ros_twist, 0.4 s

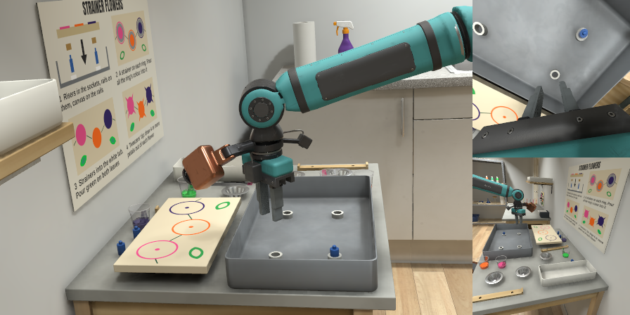R 597 -12 108, -1 -4 -100, -62 78 -3, 33. Camera 543 1062 550, 10 -95 -29, -99 -8 -8

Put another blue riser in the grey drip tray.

twist: {linear: {x: 0.236, y: -0.039, z: 0.029}, angular: {x: -0.07, y: 0.03, z: 1.12}}
gripper: {position: 0.033}
